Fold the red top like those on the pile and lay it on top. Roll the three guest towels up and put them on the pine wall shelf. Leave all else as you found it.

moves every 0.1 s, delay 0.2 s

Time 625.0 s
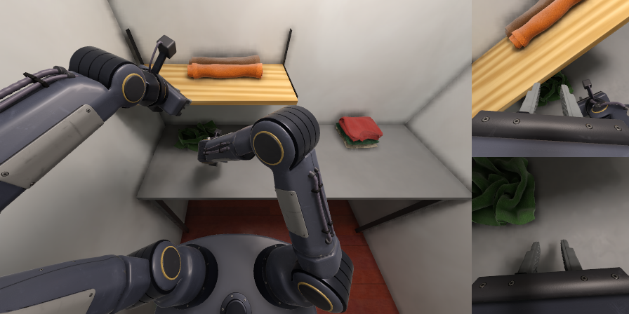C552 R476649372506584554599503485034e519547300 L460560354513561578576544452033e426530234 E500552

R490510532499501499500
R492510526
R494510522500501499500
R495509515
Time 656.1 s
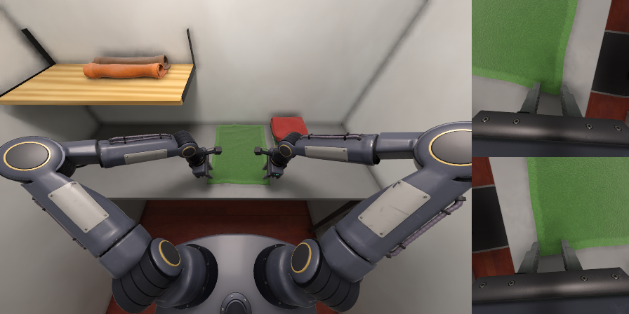C552 R531647341476596511505490599035e594549290 L471647341524596511504510401032e393565297 E500552

hold
hold
R500501498500500505497e511508499 L500501499500500495500
R501503498499499510497e520514497 L500503498499501490500
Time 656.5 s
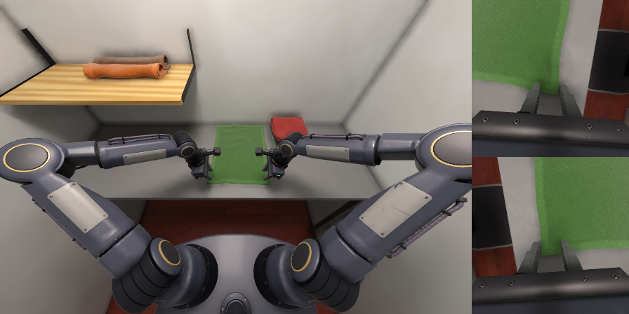C552 R531647341476596510503490599035e594549290 L471647341524596510503509400032e393565297 E500552

R502505497498498513500 L500504498499502487500
R501504498499498513500 L501504498499502487500
R501504498499498512500 L501504498499501488500e481527494
R501504497499499512500 L501504498498501489500
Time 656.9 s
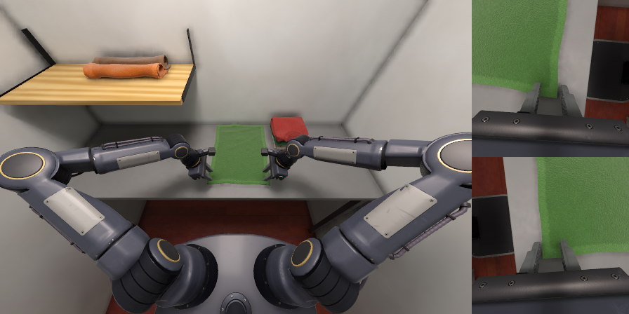C552 R531649340458591508503493600032e603555288 L471649340541591507502507400032e386572294 E500552

R501504498498499512500 L501504498498501489500
R501504498498499512500 L501504498498502488500
R501506497498498514500 L501506497498502485500
R501507497498498516497 L500507497498501483497
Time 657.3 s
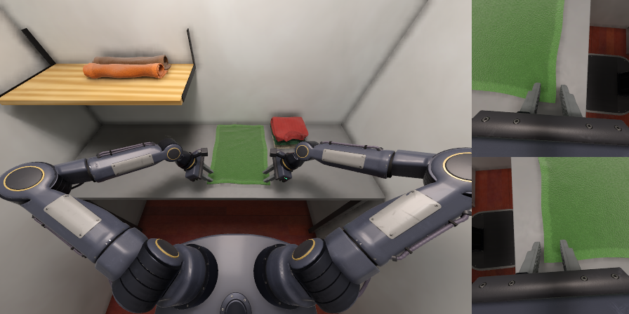C552 R531651340444582505502496600032e611565287 L471651340556583504501504400032e379583291 E500552

R501508497497499515500 L501508497498501485500
R501508497497499513500 L501508498498501487496
R501508498499499509500 L501508499498501491500
R500508498499500506500 L500508498499500494500
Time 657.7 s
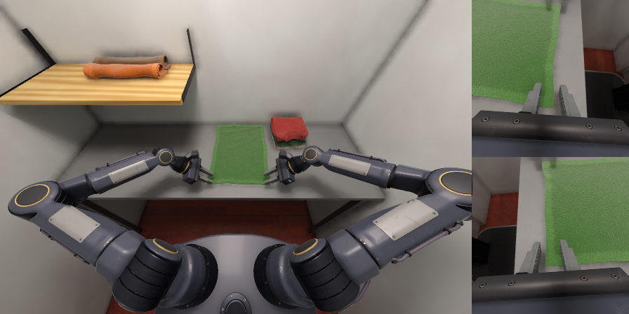C552 R532654339428569500500500600029e621580285 L472654339572569501500501400028e373600287 E500552

R500508499 L500509498
R500509499500500501500 L500509499
R500510499 L500509500
R500509499 L500509500
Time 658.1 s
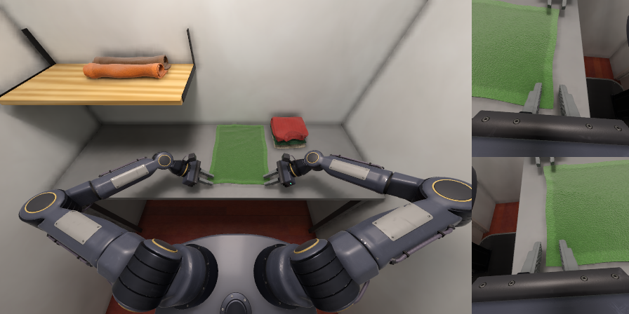C552 R532658339425567500500500600029e623586285 L472658339574567500500500400028e372606286 E500552

R500507499 L500507499
R500505499 L500505499
hold
hold
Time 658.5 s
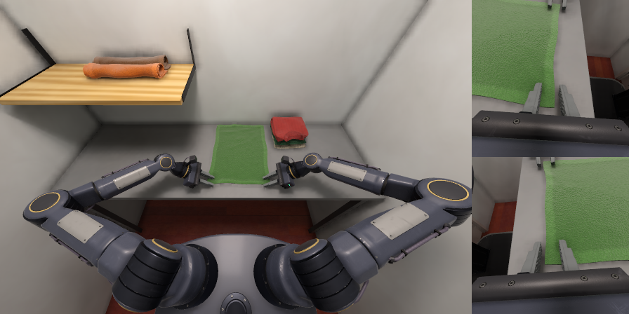C552 R532660339425566500500500600029e624588286 L472660339574567501500501400028e372607287 E500552

R500503499499500499494 L500503499499500500495
R500503500
hold
L500503499499501501500
